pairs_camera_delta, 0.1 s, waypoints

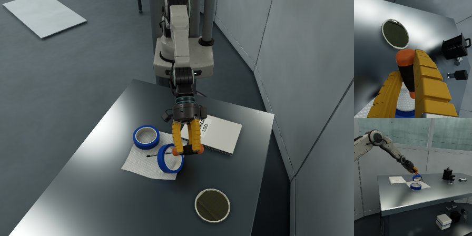R 39 104 840, 7 98 -20, -35 -16 -92, 38. Camera 1560, -1 -68 -73

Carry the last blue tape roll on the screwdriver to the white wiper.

position x=-6 y=+16 z=+5 rotation rx=-0.6 ry=+2.5 rz=+0.0 grip=-9
